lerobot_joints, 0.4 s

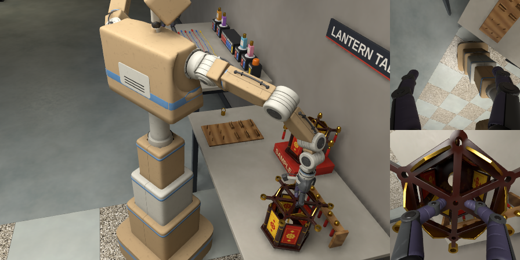R joints 40 92 -99 69 -33 20 44, 108 -702 222, -1 0 -100, 84 55 0, 29, tips 0 -23 145, 0 23 146. L joints 132 38 -112 112 -84 32 -111, 352 280 545, 0 0 -100, 0 -100 0, 126, tips 0 75 146, 0 -74 147. Torso joints 734. Base. Camera -808 -929 1231, 60 51 -62, 67 -74 2
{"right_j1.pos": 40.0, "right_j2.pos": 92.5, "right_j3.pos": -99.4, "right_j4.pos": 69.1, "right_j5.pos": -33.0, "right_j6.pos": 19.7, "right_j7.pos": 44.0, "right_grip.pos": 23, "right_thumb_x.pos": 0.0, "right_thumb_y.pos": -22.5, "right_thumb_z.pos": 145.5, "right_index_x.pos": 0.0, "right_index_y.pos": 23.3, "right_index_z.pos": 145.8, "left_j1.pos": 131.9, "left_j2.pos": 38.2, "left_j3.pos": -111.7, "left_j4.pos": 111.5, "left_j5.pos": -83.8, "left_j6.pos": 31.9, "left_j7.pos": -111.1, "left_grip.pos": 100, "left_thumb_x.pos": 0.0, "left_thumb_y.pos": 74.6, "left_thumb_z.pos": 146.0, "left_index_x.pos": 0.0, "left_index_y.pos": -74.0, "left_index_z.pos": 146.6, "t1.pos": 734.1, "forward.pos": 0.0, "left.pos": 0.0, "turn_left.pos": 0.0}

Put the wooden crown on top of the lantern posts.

{"right_j1.pos": 38.6, "right_j2.pos": 93.1, "right_j3.pos": -101.1, "right_j4.pos": 71.1, "right_j5.pos": -29.6, "right_j6.pos": 19.2, "right_j7.pos": 45.6, "right_grip.pos": 12, "right_thumb_x.pos": 0.0, "right_thumb_y.pos": -2.4, "right_thumb_z.pos": 137.4, "right_index_x.pos": 0.0, "right_index_y.pos": -6.4, "right_index_z.pos": 132.8, "left_j1.pos": 131.8, "left_j2.pos": 38.0, "left_j3.pos": -111.8, "left_j4.pos": 111.3, "left_j5.pos": -83.8, "left_j6.pos": 31.8, "left_j7.pos": -111.3, "left_grip.pos": 100, "left_thumb_x.pos": 0.0, "left_thumb_y.pos": 74.6, "left_thumb_z.pos": 146.0, "left_index_x.pos": 0.0, "left_index_y.pos": -74.0, "left_index_z.pos": 146.6, "t1.pos": 734.1, "forward.pos": 0.0, "left.pos": 0.0, "turn_left.pos": 0.0}
